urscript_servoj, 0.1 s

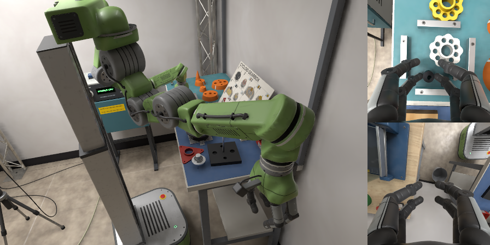R joints 71 32 66 13 122 146 -39, 261 -716 279, 0 0 -100, 0 100 0, 25, tips 18 -20 146, 18 21 146, -18 21 146, -18 -20 147. L joints 12 -23 60 59 128 103 -58, 465 363 26, 9 36 -93, 97 -23 0, 35, tips 18 26 147, 18 -25 147, -18 -20 149, -18 20 150. Torso joints 770. Base. Camera 9 -951 759, 27 79 -56, 92 -38 -11
servoj([1.2362, 0.5628, 1.1536, 0.2307, 2.1272, 2.5395, -0.6797]) # right
rq_move(205) # right
set_thumb([0.018, -0.020, 0.146]) # right
set_index([0.018, 0.021, 0.146]) # right
set_middle([-0.018, 0.021, 0.146]) # right
set_ring([-0.018, -0.020, 0.147]) # right
servoj([0.2099, -0.4064, 1.0466, 1.0212, 2.2387, 1.8037, -1.0126]) # left
rq_move(184) # left
set_thumb([0.018, 0.026, 0.147]) # left
set_index([0.018, -0.025, 0.147]) # left
set_middle([-0.018, -0.020, 0.149]) # left
set_ring([-0.018, 0.020, 0.150]) # left
set_torso([0.770])
set_base([0.000, 0.000, 0.0000])

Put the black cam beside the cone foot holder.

set_ring([-0.018, -0.020, 0.146]) # right
servoj([0.2097, -0.4061, 1.0455, 1.0208, 2.2387, 1.8027, -1.0117]) # left
rq_move(173) # left
set_thumb([0.018, 0.029, 0.147]) # left
set_index([0.018, -0.028, 0.147]) # left
set_middle([-0.018, -0.023, 0.149]) # left
set_ring([-0.018, 0.021, 0.149]) # left
set_base([0.000, 0.000, -0.0001])
